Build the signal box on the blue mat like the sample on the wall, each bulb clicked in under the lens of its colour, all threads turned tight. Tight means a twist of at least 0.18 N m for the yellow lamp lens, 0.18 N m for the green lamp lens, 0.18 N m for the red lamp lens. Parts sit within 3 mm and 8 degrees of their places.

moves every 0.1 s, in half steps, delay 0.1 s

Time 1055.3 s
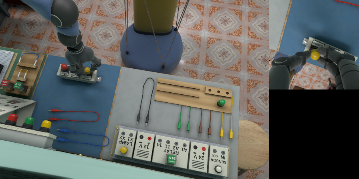C569 R445710355501600500400501503015t500480676i515518677m485518678e363587416

R500496500500598500500e496512500
R500498500500596500500
R500496500498596502500
R500496502498596502500e494512500
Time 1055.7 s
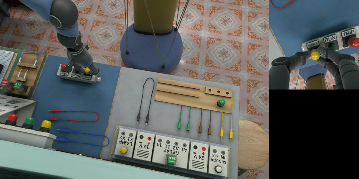C569 R445710355501600500421501562015t500480676i515518677m485518678e363589416

R500498502500594500500e498496504
R500496502500596500500e500494504
R500496502500596500500
R500496502500598500500e492512503
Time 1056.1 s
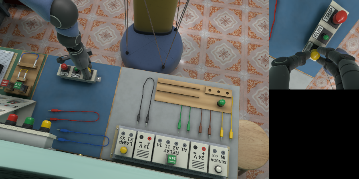C569 R444710355500600500480500598015t500480676i515518677m485518678e363589416

R500496504500598500500
R500496504500598500500e494510502
R500496504500598500500
R502496504500596500500
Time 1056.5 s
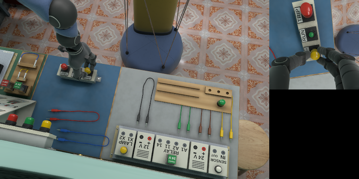C569 R444710355501600500550500586015t500480676i515517677m485518678e361591416

R502496504500596500500e494512502
R502496504500598502500
R502496504500598502500e496510500
R502496504500596500500
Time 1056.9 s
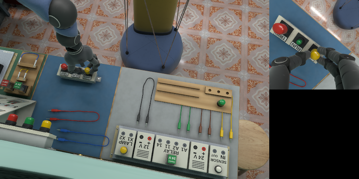C569 R443710355500600500595500532015t500480676i515517677m485518678e361592416

R502496504500598500500e490512505
R504496504500598500500t500513495i500492497m500491496
R504496504500598500500t500515494i500490497m500489496e496510500
R504496502500598500500i500491497
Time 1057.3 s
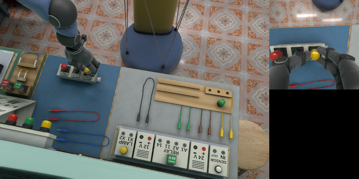C569 R444710356500600500589500454015t500480676i515516677m485519678e360595416

R504496500498600500500i500493497m500486495e494512502
R502496500498598500500i500495498
R500496498500598500500e496508502
R500496496500572500500
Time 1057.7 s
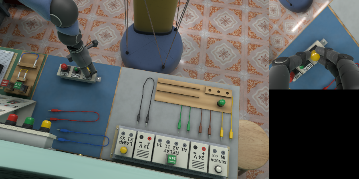C569 R445711356501600500545499411013t500481676i515512676m485521678e359596416

R498496496500532500500i500501500m500482494
hold
hold
Rt500510497m500488496
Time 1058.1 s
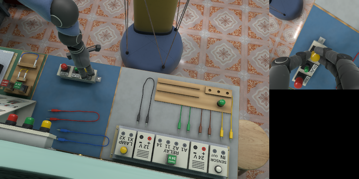C569 R445711356501600500524500403011t500481676i515509675m485521678e359597415

R494494496t500502499i500501500m500497499e500492506
Rt500499500m500501500e502484506
Rt500498500i500503500m500502500
Rt500497500i500505500m500503500
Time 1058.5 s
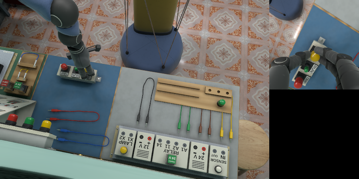C569 R445711356501600500524500403015t500479676i515509675m485523679e360594416

R494494498t500495500i500510501m500505500
Rt500494500i500516503
Rt500496500i500517503m500501499
Ri500514502
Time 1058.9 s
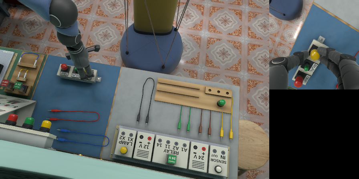C569 R444710356501600500523500403028t500474677i515520677m485527679e360594416

Ri500505501m500498500
Ri500499500m500499500
hold
Ri500497500
